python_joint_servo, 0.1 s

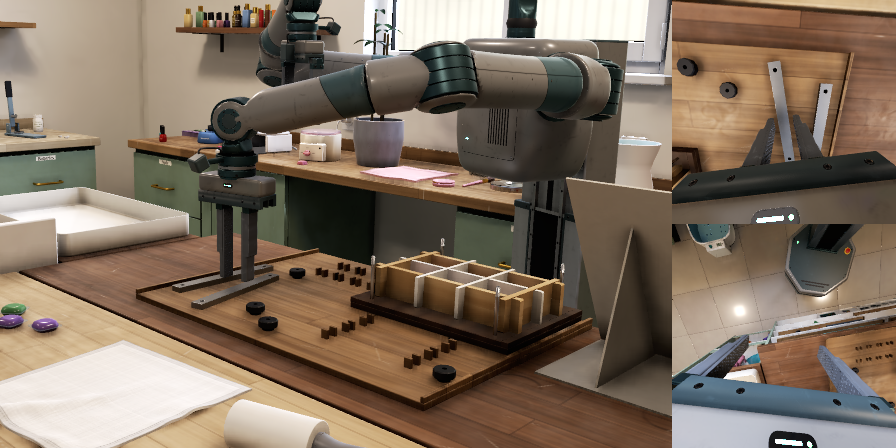R joints 91 46 -60 123 -71 115 -98, 468 -233 273, 0 0 -100, 0 100 0, 128. L joints 95 18 -112 60 -75 75 70, 766 158 48, 0 0 -100, 52 -85 0, 34. Torso joints 705. Base. Camera 1249 1432 425, -46 -87 -21, -89 46 3
right.servo_j([1.589, 0.796, -1.045, 2.151, -1.246, 2.006, -1.711])
right.gripper.move(0.128)
left.servo_j([1.662, 0.310, -1.947, 1.040, -1.313, 1.316, 1.228])
left.gripper.move(0.034)
torso.move(0.705)
base.move(0.000, 0.000, 0.000)

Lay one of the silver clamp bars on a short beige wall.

left.servo_j([1.659, 0.311, -1.948, 1.042, -1.315, 1.312, 1.229])
